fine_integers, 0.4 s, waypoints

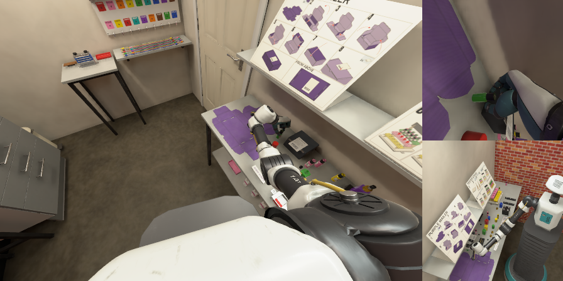R 464 -547 58, -39 -33 -86, 44 -89 13, 16, tips 14 26 124, 15 69 125, 7 45 65, -10 41 58, -22 41 52. Base. Head -14 55. Camera 63 -22 711, 55 -14 -82, -24 -97 0
46397,-54681,5809,27515,5965,-6872,1645,1433,2554,12440,1526,6925,12537,696,4474,6471,-992,4089,5773,-2186,4069,5205,0,0,0,-2450,9611

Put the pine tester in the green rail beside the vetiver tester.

46434,-54633,7422,27512,5963,-6870,1766,1541,2371,12435,1533,6875,12528,624,4463,7125,-991,4028,6324,-2160,3906,5819,-7,-2,2,-2447,9611
